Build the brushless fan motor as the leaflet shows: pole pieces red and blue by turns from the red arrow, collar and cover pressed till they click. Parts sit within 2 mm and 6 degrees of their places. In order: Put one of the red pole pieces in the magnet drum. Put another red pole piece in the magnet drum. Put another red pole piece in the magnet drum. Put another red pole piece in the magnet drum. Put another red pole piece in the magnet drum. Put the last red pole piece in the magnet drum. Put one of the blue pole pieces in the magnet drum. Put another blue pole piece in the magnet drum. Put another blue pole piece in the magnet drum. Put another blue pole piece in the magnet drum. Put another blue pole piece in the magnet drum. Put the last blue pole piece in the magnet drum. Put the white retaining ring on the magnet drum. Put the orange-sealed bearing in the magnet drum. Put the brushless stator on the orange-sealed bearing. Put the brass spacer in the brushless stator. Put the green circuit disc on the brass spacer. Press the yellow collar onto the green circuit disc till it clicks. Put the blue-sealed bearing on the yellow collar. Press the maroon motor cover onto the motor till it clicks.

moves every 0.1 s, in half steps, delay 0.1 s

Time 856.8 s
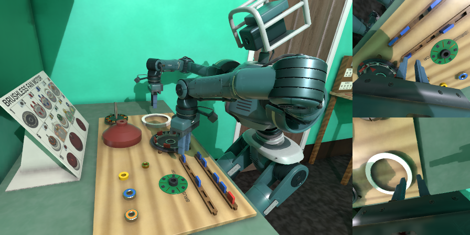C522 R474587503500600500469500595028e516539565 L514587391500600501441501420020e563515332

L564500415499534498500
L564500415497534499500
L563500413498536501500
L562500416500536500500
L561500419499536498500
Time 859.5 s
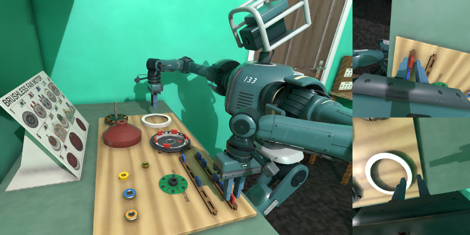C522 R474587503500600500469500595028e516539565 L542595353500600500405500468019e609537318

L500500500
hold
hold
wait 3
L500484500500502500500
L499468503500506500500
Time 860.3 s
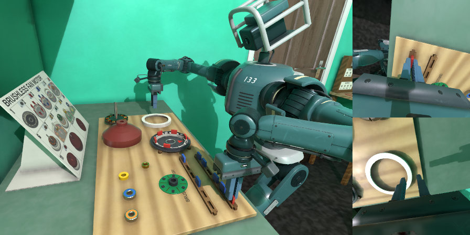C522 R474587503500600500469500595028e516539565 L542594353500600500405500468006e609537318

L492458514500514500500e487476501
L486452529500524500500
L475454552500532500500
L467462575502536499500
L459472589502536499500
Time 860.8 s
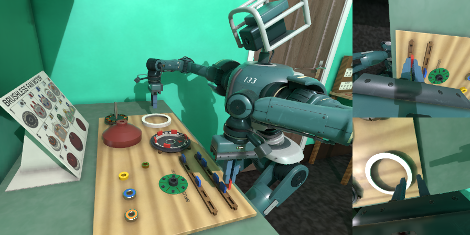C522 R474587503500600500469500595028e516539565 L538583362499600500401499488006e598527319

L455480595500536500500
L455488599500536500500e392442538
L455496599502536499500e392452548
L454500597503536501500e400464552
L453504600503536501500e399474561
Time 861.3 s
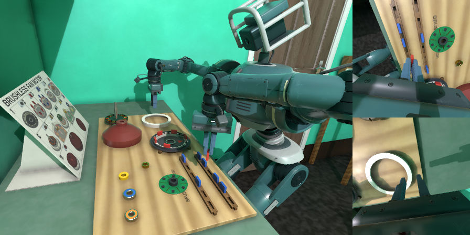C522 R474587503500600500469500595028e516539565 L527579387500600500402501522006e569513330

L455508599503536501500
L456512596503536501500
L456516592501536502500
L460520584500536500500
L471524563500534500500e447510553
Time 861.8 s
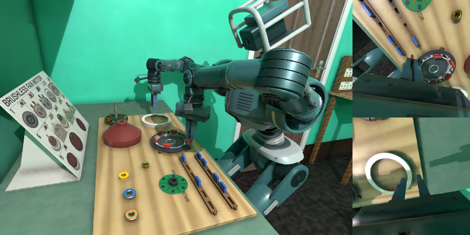C522 R474587503500600500469500595028e516539565 L515582413500600500415500553006e545512348

L481524540503528501500
L490522519503516501500
L496518506
L500512500
L499508498
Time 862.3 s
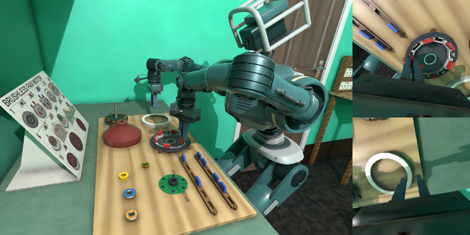C522 R474587503500600500469500595028e516539565 L512588421501600501425500566006e540515353

hold
hold
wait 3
L502502499
L502504499
L502508499
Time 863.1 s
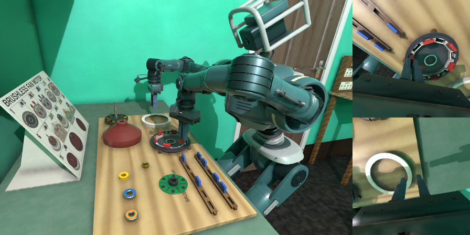C522 R474587503500600500469500595028e516539565 L512589421500600501425500566006e540515353

L500510500
L500514500
L500514500
L500514500
L500514500
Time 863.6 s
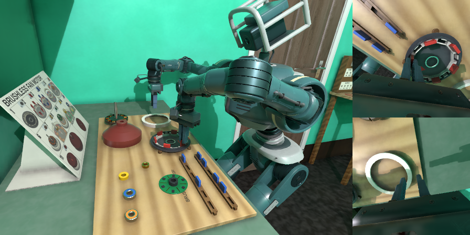C522 R474587503500600500469500595028e516539565 L512592420500600501425500566006e539517353

L500510500
L500506500
hold
hold
L500500500500500500514
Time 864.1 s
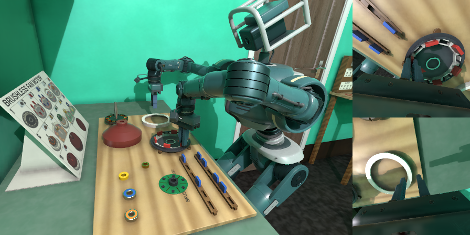C522 R474587503500600500469500595028e516539565 L512594421500600501425500566006e539518353

L500500500500500500510
hold
hold
L500498500500500500504
L500482500500496500500
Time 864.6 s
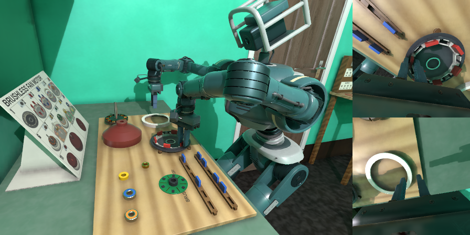C522 R474587503500600500469500595028e516539565 L512594421500600501425500566020e539518353

L499464498500488500500
L500460494500476500500
L499466487500468500500e517474493
L500476478500464500500
L501482474500462500500
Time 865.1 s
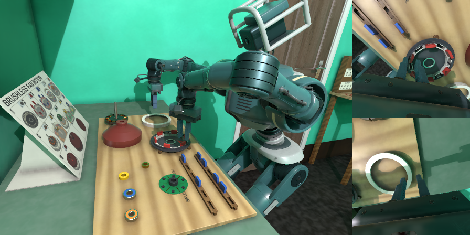C522 R474587503500600500469500595028e516539565 L512585419500600501414500551020e542513352

L500490468500460500500
L500496466500462500500
L501500463500462500500
L501502463500462500500
L501506463500462500500e521496483
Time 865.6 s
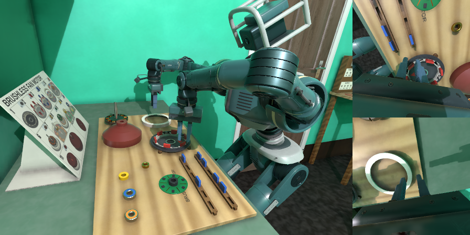C522 R474587503500600500469500595028e516539565 L512584409500600501401500514020e549511345

L499508464497462499500e520494486
L500510466497462499500e518498485
L500510468500462500500e519500482
L501508474500462500500
L499508481500464500500
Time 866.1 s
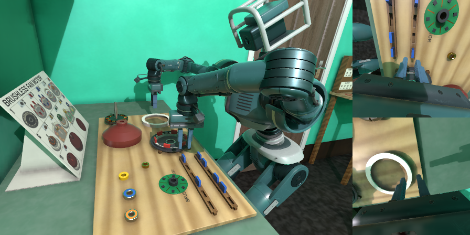C522 R474587503500600500469500595028e516539565 L512586400500600500402500478020e554511341

L499510487500478500500
L500514494500492500500
L500514500
L501510502
hold
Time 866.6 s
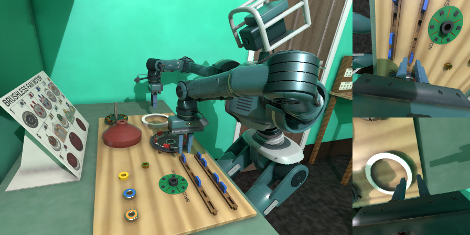C522 R474587503500600500469500595028e516539565 L512589398500600500405500468020e554512340

hold
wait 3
L498508501
L498518501
L500522500
L502520499
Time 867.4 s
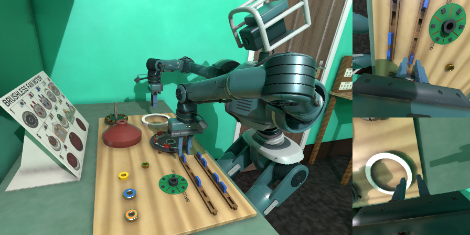C522 R474587503500600500469500595028e516539565 L511592399500600500405500468020e553513340

L502514499
L500510500
hold
hold
L500500500500500500480
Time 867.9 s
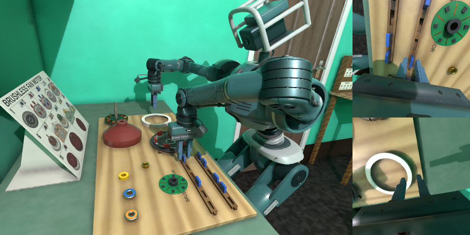C522 R474587503500600500469500595028e516539565 L512594399500600500405500468020e552514340

hold
hold
hold
hold
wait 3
L500488500
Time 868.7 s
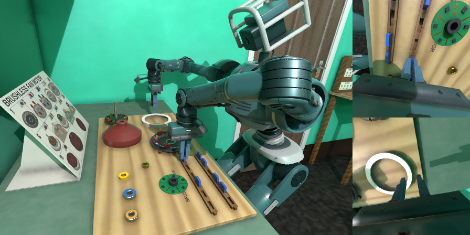C522 R474587503500600500469500595028e516539565 L512594399500600500405500468006e552514340

L499474503500496500500
L499462513500490500500
L499460526500484500500
L498460550500480500500e482466537
L496464572500476500500e470462555
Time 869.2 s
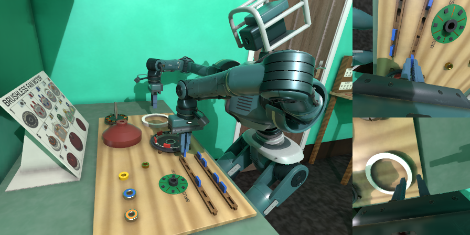C522 R474587503500600500469500595028e516539565 L511586403500600501408500460006e551509344

L495474588500474500500e461470566
L498484595500474500500e458476574
L497492598501474502500
L497498598501474502500
L498508593502476499500
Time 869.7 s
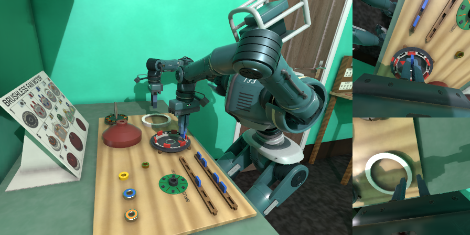C522 R474587503500600500469500595028e516539565 L511581424500600500419500441006e542503360

L498516582502476499500
L497520559501478502500
L499522535501484502500
L499520515503490501500
L499518503
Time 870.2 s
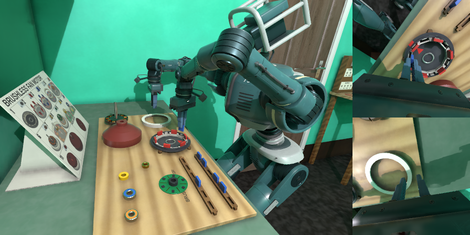C522 R474587503500600500469500595028e516539565 L510586443500600500433500425006e534504377

L499512498500500500500
L502508499
hold
L500502500
hold
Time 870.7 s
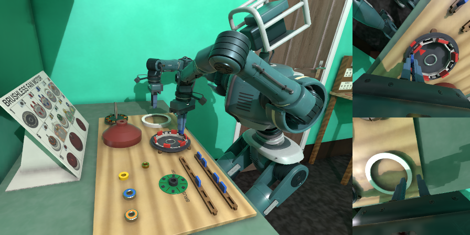C522 R474587503500600500469500595028e516539565 L510589443500600501434500425006e534505377

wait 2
L500502500
L500504500
L502508499
L502510499e500498506
L500512500
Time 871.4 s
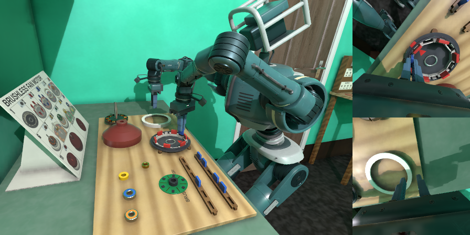C522 R474587503500600500469500595028e516539565 L511590443500600501434500425006e534505378

L500514500
L500516500
L500514500
L500510500
hold
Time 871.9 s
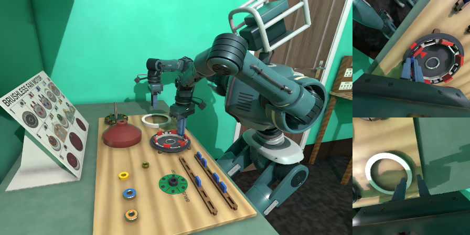C522 R474587503500600500469500595028e516539565 L510594443500600501434500425006e533506379

L500502500
hold
hold
L500502500500500500514
L500502500500500500510
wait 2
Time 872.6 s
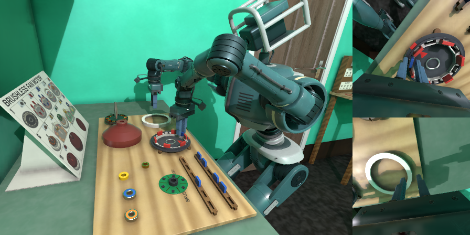C522 R474587503500600500469500595028e516539565 L510594443500600501434500425016e533506379

L500492500
L500476500
L503468490500506500504
L510474475500514500500
L520484452499522498500
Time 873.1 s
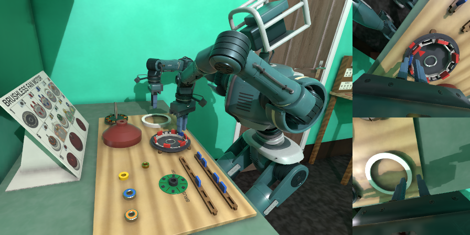C522 R474587503500600500469500595028e516539565 L511589441500600501430500428020e535504375

L527488427499528498500
L534492410500530500500
L538494404500530500500
L540498403500530500500e560502410
L538500404500532500500
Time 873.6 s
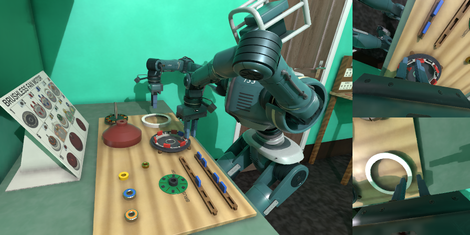C522 R474587503500600500469500595028e516539565 L519587421500600501415500447020e543504357

L534500416499530498500
L524500435497526499500
L515504460497520499500
L506510483
L502514495500502500500
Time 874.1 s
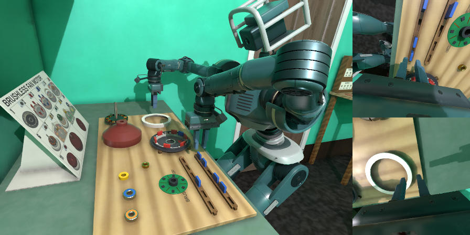C522 R474587503500600500469500595028e516539565 L526588403500600500405500468020e558508339

L501512502
hold
L500502500
hold
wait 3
L500510500
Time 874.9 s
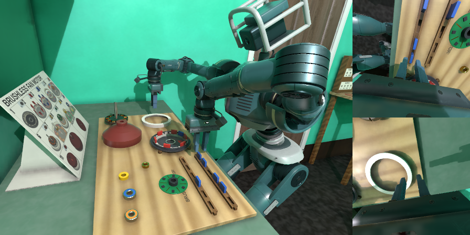C522 R474587503500600500469500595028e516539565 L526589403500600501405500468020e557509339

L500518500
L500522500
L500518500
L500514500
L500510500
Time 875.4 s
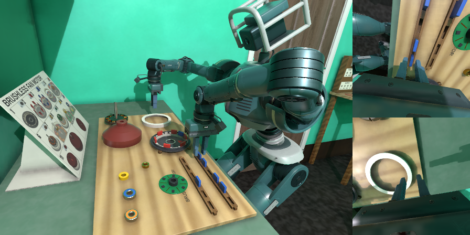C522 R474587503500600500469500595028e516539565 L526594403500600501405500468020e555511339

hold
L500502500
L500500500500500500480
hold
hold
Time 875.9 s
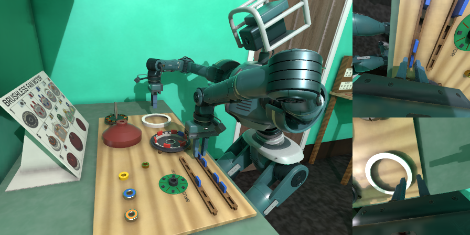C522 R474587503500600500469500595028e516539565 L526595403500600500405500468010e555511340

hold
hold
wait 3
L500486500500502500500e504490505
L499474503500508500500e508482503
L493466509500522500500
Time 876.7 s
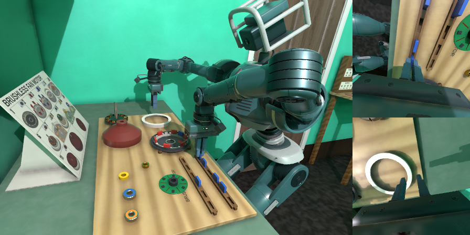C522 R474587503500600500469500595028e516539565 L526594403500600500405500469006e555510340

L489468515500532500500
L481472522500536500500
L477476530500538500500
L473480536500538500500
L472484539500538500500
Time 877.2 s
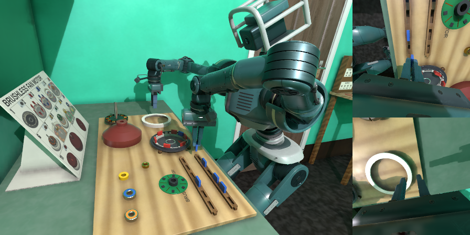C522 R474587503500600500469500595028e516539565 L522585409500600501400500500006e551508344

L471488541500538500500
L469490542500536500500
L468490545500536500500
L468492545500536500500
L468496545501538502500e469504542
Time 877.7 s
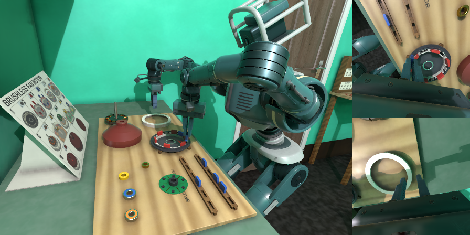C522 R474587503500600500469500595028e516539565 L513582420501600500406500534006e542509354

L468498545501538502500
L466498545500538500500
L466500545500536500500
L468502545500536500500
L470502544501538502500
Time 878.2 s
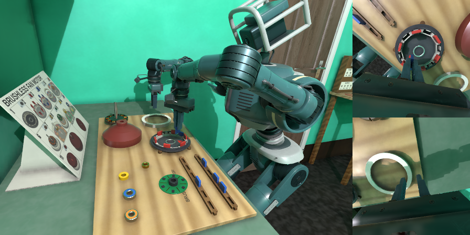C522 R474587503500600500469500595028e516539565 L505581433501600500423500564006e534513366

L469504542501538502500
L471506541500538500500
L474510538500536500500
L476512533500536500500
L480516527501538502500
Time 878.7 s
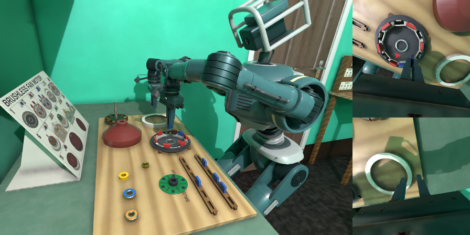C522 R474587503500600500469500595028e516539565 L497583443501600500450500586006e528518376

L486518518501534502500
L493520509500522500500
L499516503
L500512500
L500508500
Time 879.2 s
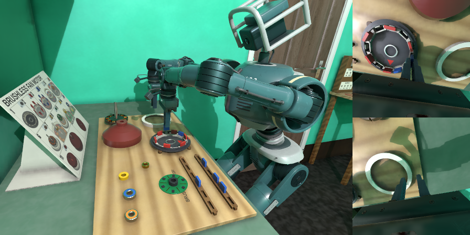C522 R474587503500600500469500595028e516539565 L495587447501600500469500595006e526521379

hold
L500502500
hold
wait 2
L501502497
L501504497
